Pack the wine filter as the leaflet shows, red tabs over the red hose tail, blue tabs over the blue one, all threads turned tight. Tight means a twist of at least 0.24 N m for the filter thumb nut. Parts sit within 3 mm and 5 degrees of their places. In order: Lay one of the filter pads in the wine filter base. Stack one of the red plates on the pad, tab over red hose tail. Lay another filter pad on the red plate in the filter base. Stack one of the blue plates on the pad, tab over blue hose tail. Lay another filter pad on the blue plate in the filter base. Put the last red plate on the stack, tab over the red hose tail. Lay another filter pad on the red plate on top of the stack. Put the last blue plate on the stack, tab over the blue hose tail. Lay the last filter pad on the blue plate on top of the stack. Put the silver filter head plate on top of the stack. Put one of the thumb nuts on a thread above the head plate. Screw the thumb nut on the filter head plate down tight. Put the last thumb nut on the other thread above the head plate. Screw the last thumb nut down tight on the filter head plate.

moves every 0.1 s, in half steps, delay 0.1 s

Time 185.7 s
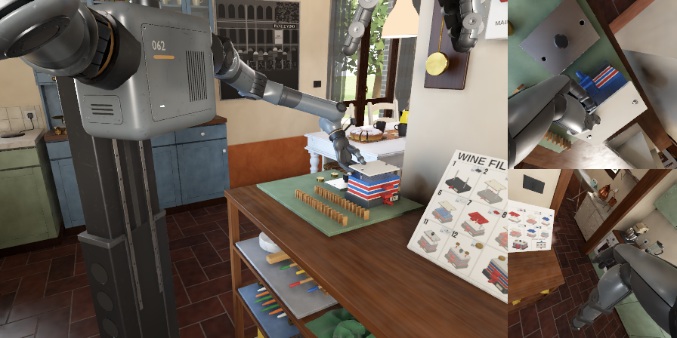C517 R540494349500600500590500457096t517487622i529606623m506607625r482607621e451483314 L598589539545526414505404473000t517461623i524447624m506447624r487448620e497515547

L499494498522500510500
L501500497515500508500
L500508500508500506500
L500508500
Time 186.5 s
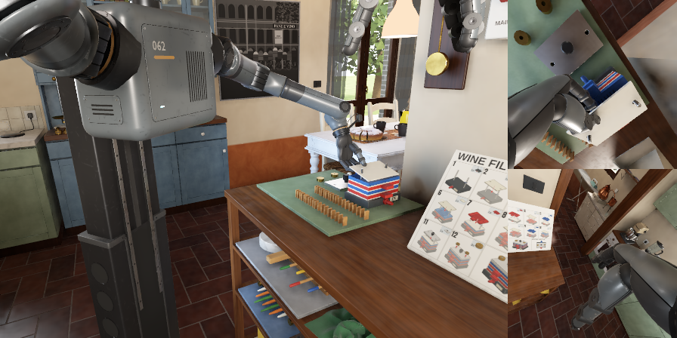C517 R540494349500600500590500457096t517487622i529606623m506607625r482607621e451483314 L598590538542542419512409459000t517461623i524447624m506447624r487448620e499507549

Li498521490m500509496r500502499
Lt504474488i499516493m500507497
L498498501t501491497i500505498m500502499r500501500
L499496503t500501500i500499500m500500499r500499500
L497494505t500501500i500499500m500499500
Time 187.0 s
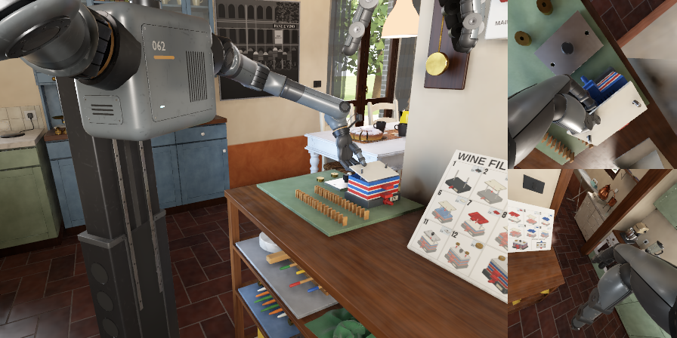C517 R541494349500600500590500457096t517487622i529606623m506607625r482607621e451483314 L598590538542542420511410459000t517462623i524446625m506447624r487448621e499507549

L495494510t500499500i500501500m500500499r500500499
L490496516t500499500i500500499r500499500
L488496523t500502499i500497499m500496499r500496500
L487494525t500505499i501493499m500492500r499492501
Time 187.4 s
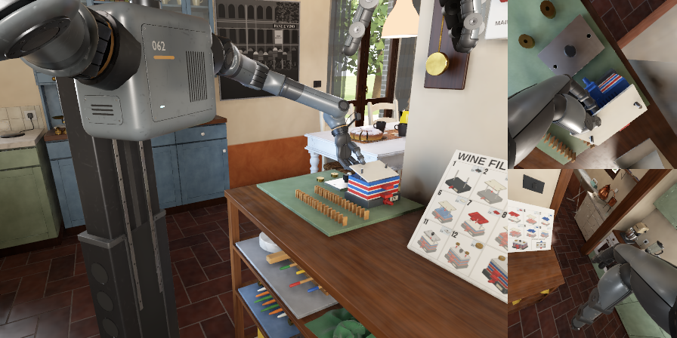C517 R540494349500600500590500457096t517487622i529606623m506607625r482607621e451483314 L597589541542542420511410459002t517464624i524445625m506446624r487447620e499506549

L487492525t500503500i500495500m500494501r500495500
R500500500 L491490519511506501500t500507500i501493500m500492501r499492500
L496490514523516501500t500510501i501490501m500490501r499490500
R499500498 L495494518536526501500t500515500i501485500m500485500r499488500
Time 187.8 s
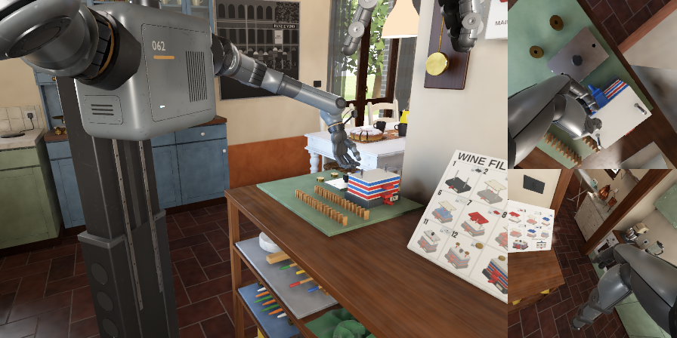C517 R540494349500600500590500457096t517487622i529606623m506607625r482607621e451483314 L594587546539547421510412453015t517469623i525438624m506437624r486439620e497504551

L492500530546534500500t500514500i501485500m500486500r499485500
L489506539552536500500t500510500i501490500m500490500r499489500
L489512545554536500500
L493518546554538500500r500497500
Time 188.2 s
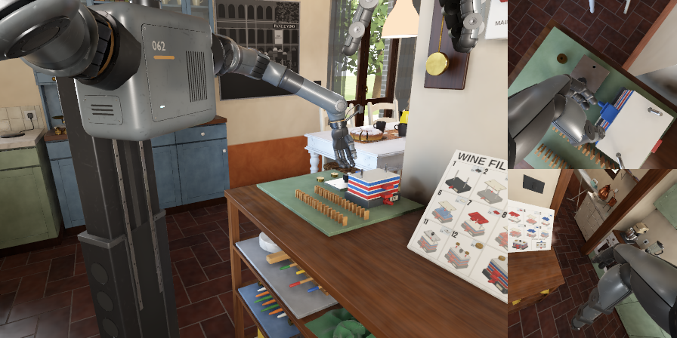C517 R540494349500600500590500457096t517487622i529606623m506607625r482607621e451483314 L592589553521573434495434425046t517484623i526422624m506422624r485423621e499497551

L497524545552538500500
L502528546553536502500
L507530542553536502500
L509532537552538500500
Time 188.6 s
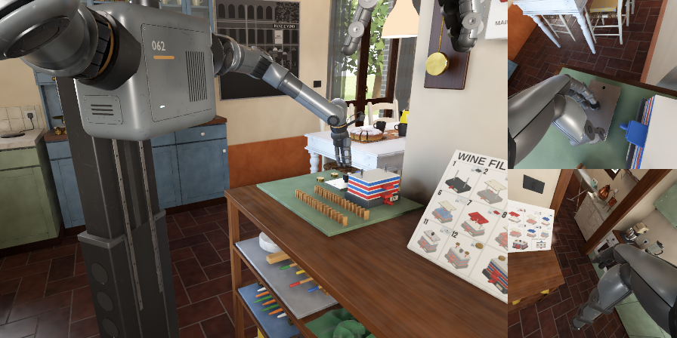C517 R540494349500600500590500457096t517487622i529606623m506607625r482607621e451483314 L591595564505593465471467410048t516486623i526421625m506421624r485421621e502496550

L511534530550536499500
L507532517540528500500
L504526507527520500500
L503514501515510500500
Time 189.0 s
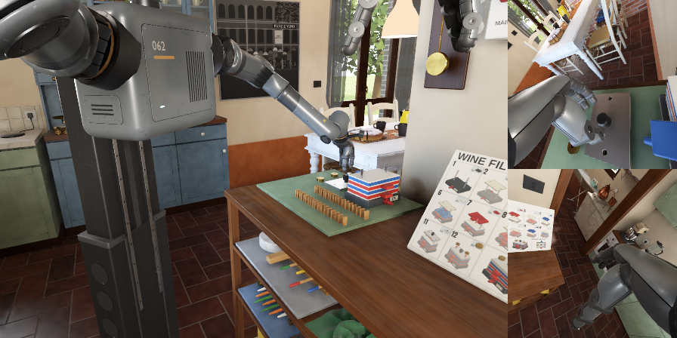C517 R540494349500600500590500457096t517487622i529606623m506607625r482607621e451483314 L593602570500600496450497414048t516486623i526421625m506421624r485421621e503504548

L500506500
hold
hold
L499512498
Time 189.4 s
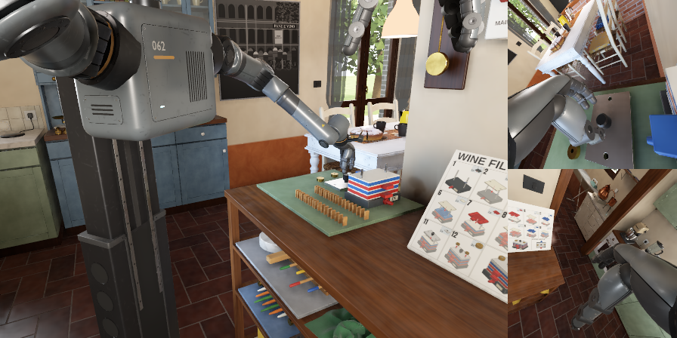C517 R540494349500600500590500457096t517487622i529606623m506607625r482607621e451483314 L593603571500600500447500415048t516486623i526421625m506421624r485421621e503506548

L501526496
L501528496
L501526496
L500524500
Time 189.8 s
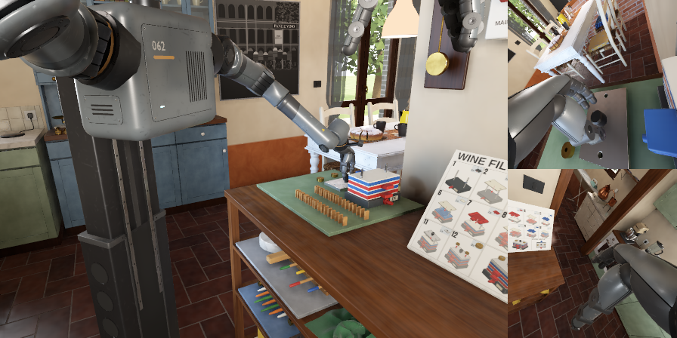C517 R540494349500600500590500457096t517487622i529606623m506607625r482607621e451483314 L593608570500600500447500415048t516486623i526421625m506421624r485421621e503510546

L499520498
L500510500
L498504501
hold
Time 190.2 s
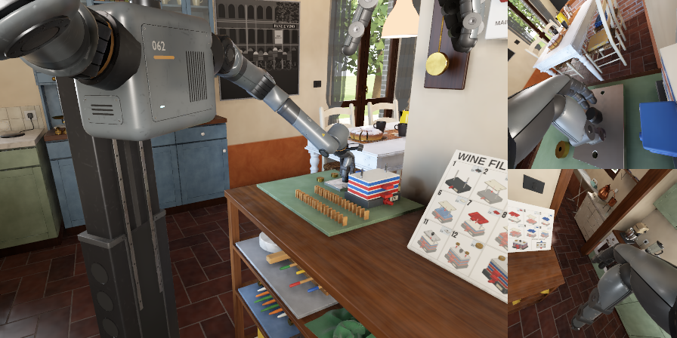C517 R540494349500600500590500457096t517487622i529606623m506607625r482607621e451483314 L593611570500600500447500415048t516486623i526421625m506421624r485421621e503514545

L500500500
Lt500496500i500503500m500503500r500503500
Lt500494500i500505500m500505500r500505500
hold
Lt500496500i500505500m500505500r500505500
Lt500496500i500505500m500505500r500504500
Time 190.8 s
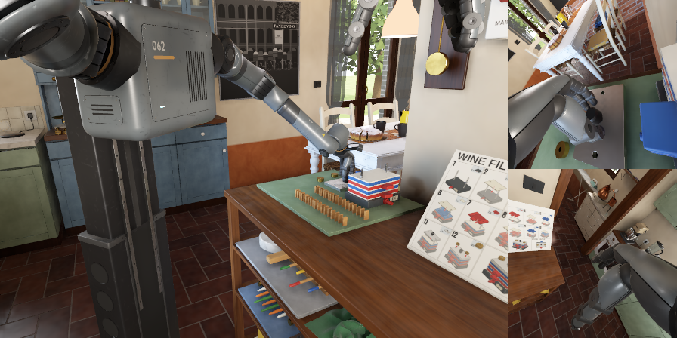C517 R540494349500600500590500457096t517487622i529606623m506607625r482607621e451483314 L593612570500600500447500415039t517481623i526425625m506425624r485425621e503514545

Lm500505500r500504500
Lt500497500i500505500m500505500r500504500
Lt500496500i500505500m500505500r500504500
Lt500496500m500505500r500504500
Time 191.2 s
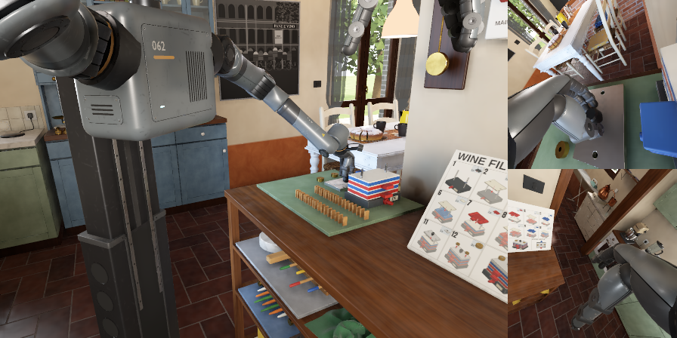C517 R540494349500600500590500457096t517487622i529606623m506607625r482607621e451483314 L593612570500600500447500415030t517477623i526430625m506431624r485430621e503514545

Lt500496500i500505500m500505500r500504500
Lt500496500i500505500m500505500r500504500
Lt500501500m500499500r500504500
Lt501487497i500506498m500503498r501506500
